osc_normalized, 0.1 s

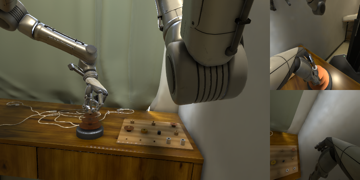R 563 14 370, 0 0 -100, 100 0 0, 104, tips 9 -10 133, 25 112 135, 7 113 135, -11 113 131. L 389 329 99, -35 -11 -93, -26 97 -2, 3, tips 18 -37 122, 19 -65 123, 7 -49 67, -11 -46 60. Camera 26 -244 323, 72 67 -18, 68 -73 7

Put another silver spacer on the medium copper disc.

[0.000, 0.000, 0.000, 0.000, 0.000, 0.000, -1.00, 0.000, 0.000, 0.000, 0.000, 0.000, 0.000, 0.000, 0.000, 0.000, 0.000, 0.000, 0.000, -0.003, 0.000, -0.009, 0.000, 0.000, 0.000, 1.00, 0.000, 0.000, 0.000, 0.000, 0.000, 0.000, 0.000, 0.000, 0.000, 0.000, 0.000, 0.000]
